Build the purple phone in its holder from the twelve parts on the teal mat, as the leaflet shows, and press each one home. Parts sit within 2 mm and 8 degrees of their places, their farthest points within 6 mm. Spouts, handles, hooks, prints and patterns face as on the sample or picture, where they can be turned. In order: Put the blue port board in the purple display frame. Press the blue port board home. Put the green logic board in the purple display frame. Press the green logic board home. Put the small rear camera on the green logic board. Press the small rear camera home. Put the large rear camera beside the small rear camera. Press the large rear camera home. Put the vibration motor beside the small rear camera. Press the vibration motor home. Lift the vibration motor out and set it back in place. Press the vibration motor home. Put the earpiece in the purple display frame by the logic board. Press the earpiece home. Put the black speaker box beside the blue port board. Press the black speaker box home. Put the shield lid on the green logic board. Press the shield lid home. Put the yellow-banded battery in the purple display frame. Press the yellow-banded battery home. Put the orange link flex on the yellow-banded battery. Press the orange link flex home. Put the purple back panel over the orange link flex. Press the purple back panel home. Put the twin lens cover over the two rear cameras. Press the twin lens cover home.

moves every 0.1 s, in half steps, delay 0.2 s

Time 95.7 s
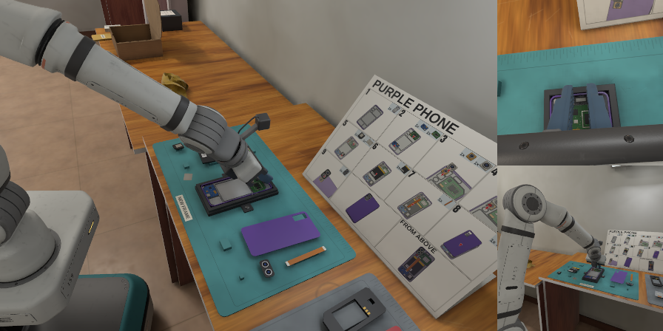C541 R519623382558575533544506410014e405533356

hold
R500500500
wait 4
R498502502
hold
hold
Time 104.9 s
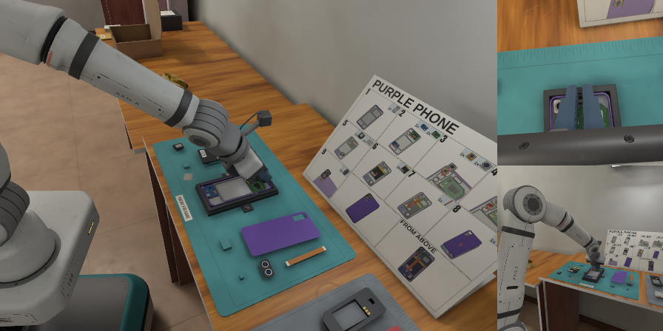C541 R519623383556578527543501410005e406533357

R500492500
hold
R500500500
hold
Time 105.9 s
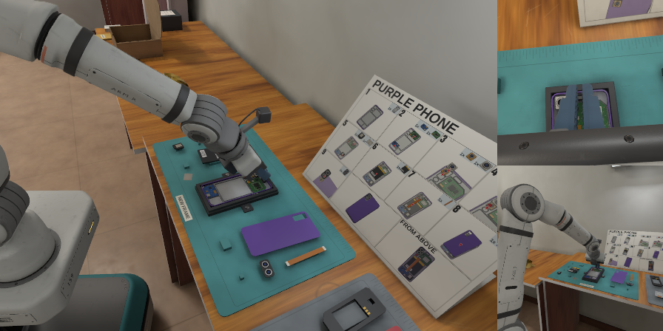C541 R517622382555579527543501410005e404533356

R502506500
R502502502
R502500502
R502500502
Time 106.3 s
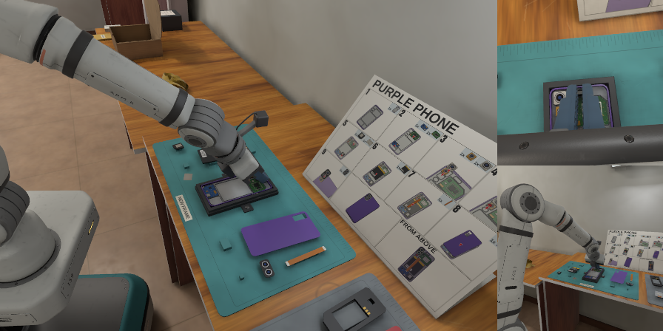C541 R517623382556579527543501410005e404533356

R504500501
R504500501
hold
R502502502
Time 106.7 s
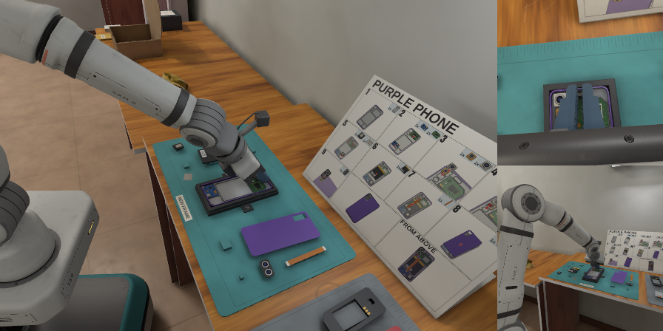C541 R517623382556579527543501410005e405533356

R504502501
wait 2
R504498501
R504494501
R505492503
R502490502
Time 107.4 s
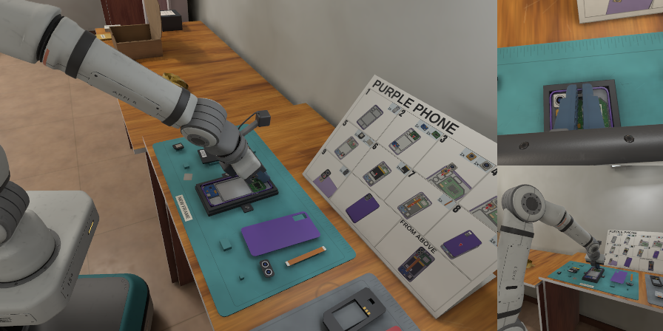C541 R518623382555579527543501410005e405533356

hold
hold
hold
R500504500
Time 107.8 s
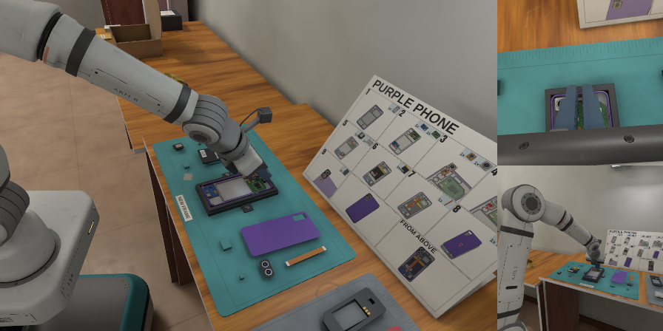C541 R518621382556579527543501410005e405533356

R498506500
R498506500
R500506500
R500508500
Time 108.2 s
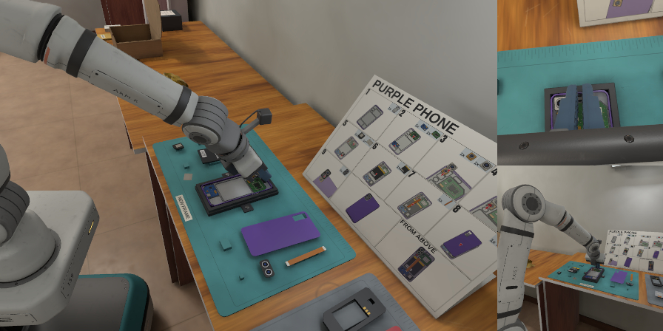C541 R518622382556579527543501410005e405533357

R500508500
R500510500
R500514500
R498516498
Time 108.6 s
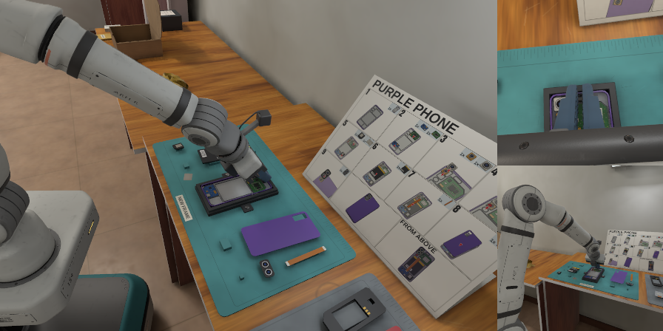C541 R518623382556578527543501409005e405533357

R496518499
R496520501
hold
hold
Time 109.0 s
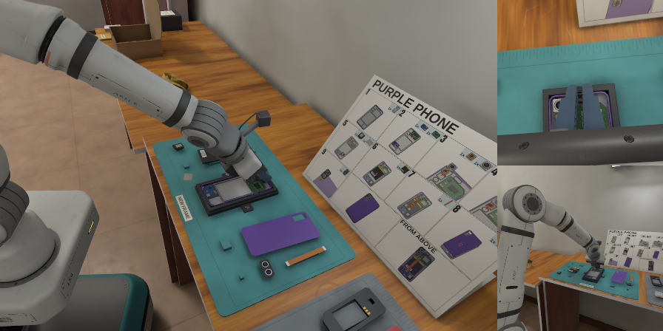C541 R519623382557577527542500409005e406533357

hold
R496512499
R498504498
R498498498
R496494499
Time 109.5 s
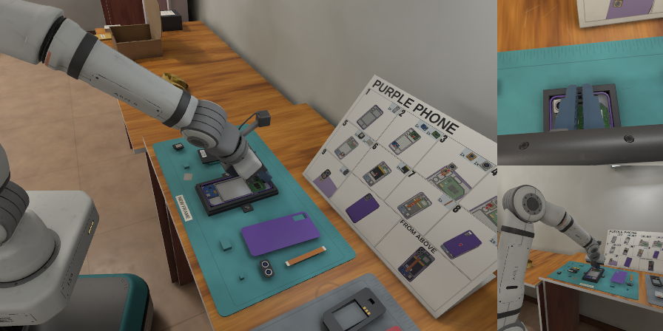C541 R519623382557577527543501409005e405533357

R496492499
R496496499
R498502498
R500506498
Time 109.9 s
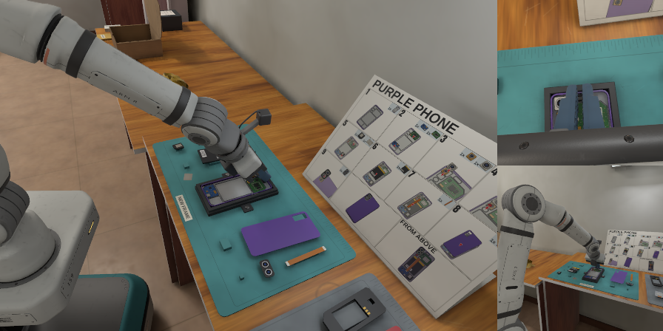C541 R518622382556579527543501410005e405533356

R500508500
R498508500
R498512500
R500516500
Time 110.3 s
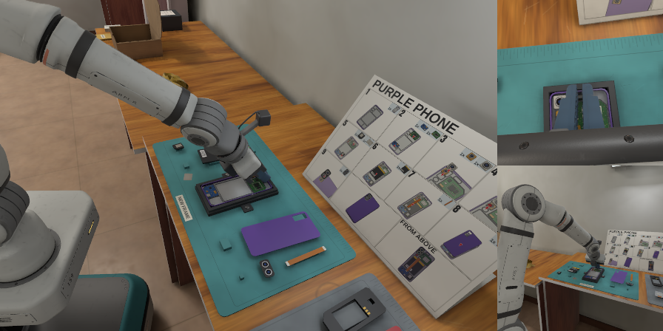C541 R518623382556578527543501409005e405533356

R500518500
R500520500
R500520500
hold
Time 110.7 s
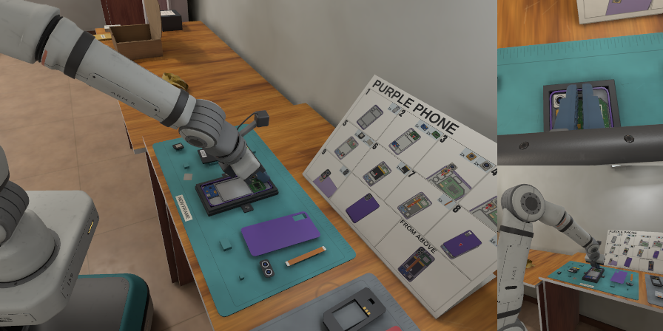C541 R517623382557578527543501410005e405533356

R502518502
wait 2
R502512502
R502506502
R502500502
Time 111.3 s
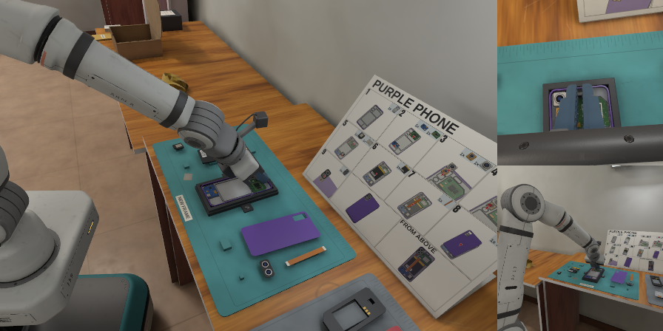C541 R517624382557578527543501410005e405533356

R502496502
R504498501
R504502501
R504506501
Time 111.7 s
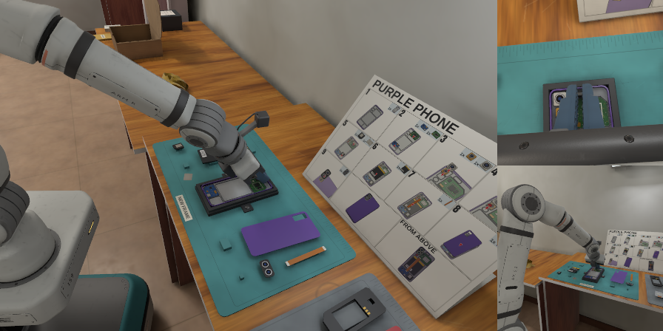C541 R517623382556579527543501410005e404533356

R507508503
R509512505
R511516506
R513520506
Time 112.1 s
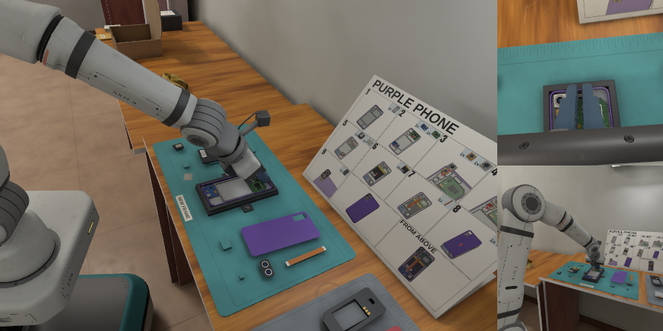C541 R518623382556579527543501410005e405533356

R515520506
hold
hold
R511514504500500500497
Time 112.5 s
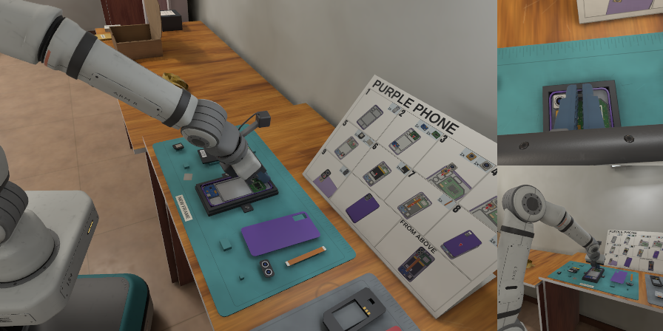C541 R518624382556579527543501410005e406533357

R507508503
R502504502
R502498498500500498506
R500494498
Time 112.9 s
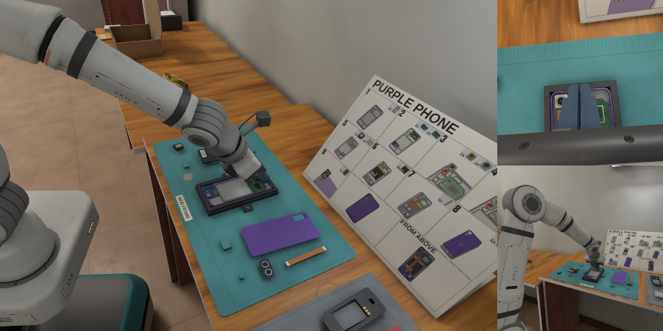C541 R518624382555579527543501410000e406533357

R500488498
R500486500
R502488502
hold
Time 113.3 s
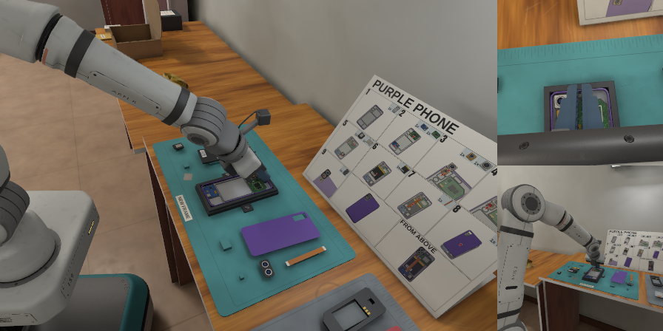C541 R518622382556579527543501410004e404533356

hold
hold
R502502498507500503510
R504502497513500506500
R505504495515500508500
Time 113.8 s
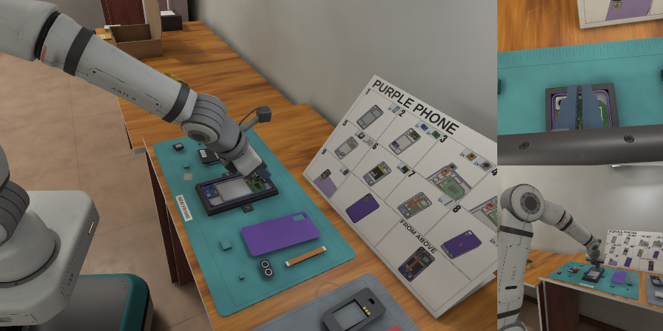C541 R518621382556578527543501410004e404533356

R504504497515500508500
R504506497
R502506500502500502500
R500508502
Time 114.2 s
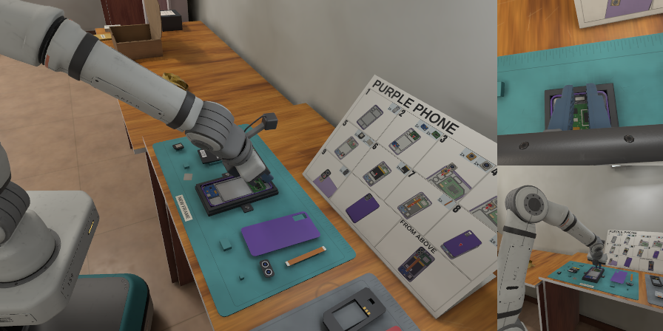C541 R519622382552578535543512410014e407533355

R500506500
hold
R498502500
R498502502
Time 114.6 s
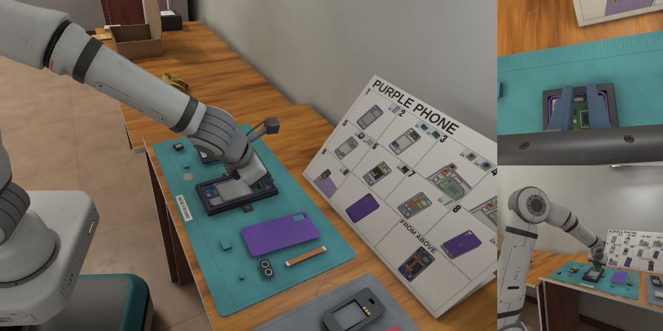C541 R519623382551578536543513411014e408534355

R499500504
R499500504
R499500504
hold
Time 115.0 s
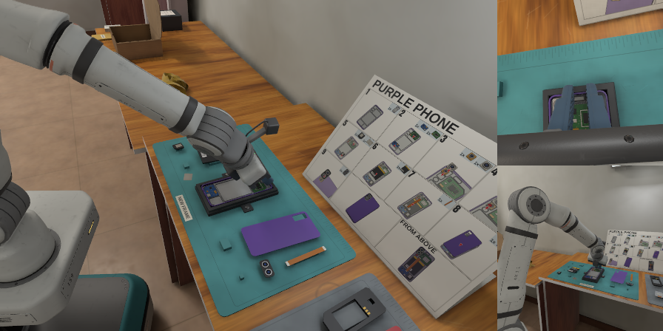C541 R519623382551578536542513410014e408534355

hold
R500498500
R500494498
R500484498
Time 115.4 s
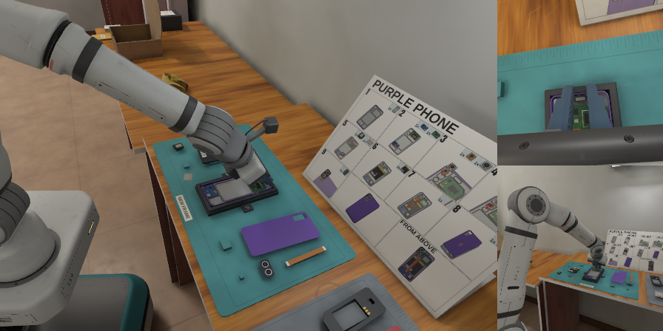C541 R519623382551578536542513410014e408534355

R498478500
R485474508500498500500
R470476516498498500516
R446484530496498501500
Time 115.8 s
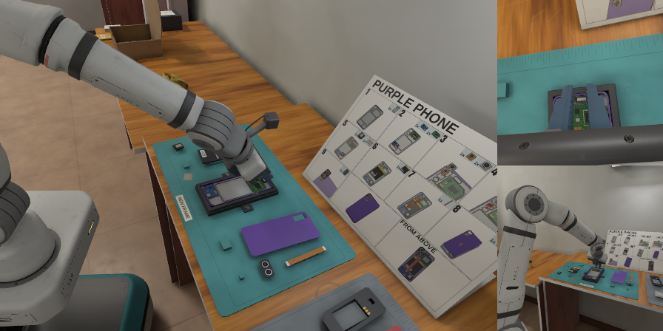C541 R518620382551578536543513411014e407533355

R427494541494496501500
R416498547494494501500
R416498547492494501500
R414500547492494501500
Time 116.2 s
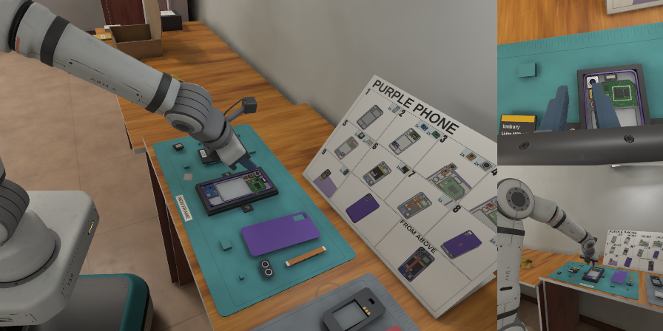C541 R506617389550579535545510411029e396531356

R414500547494494501500
R414498547494494501500
R414498549492494501500
R414500549492494501500
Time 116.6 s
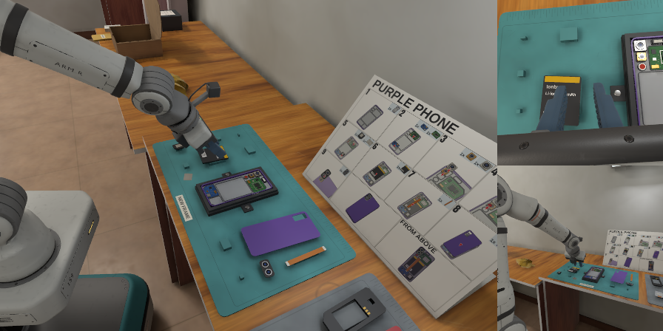C541 R487617399549581532548506413030e382529355

R418502546494496503500
R431506538496496503500
R448512530496496501500
R470516516
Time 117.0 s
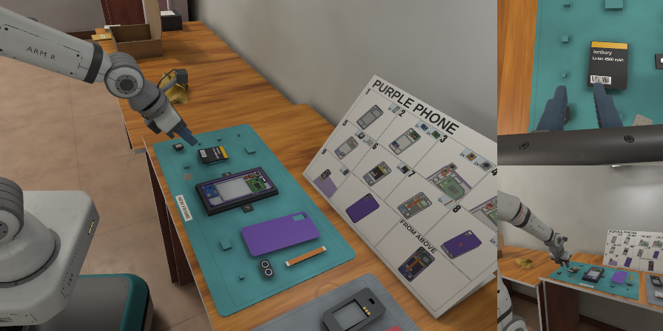C541 R469618409547583529551501414030e371529350

R489516508
R498510502
R500504500500500502500
hold
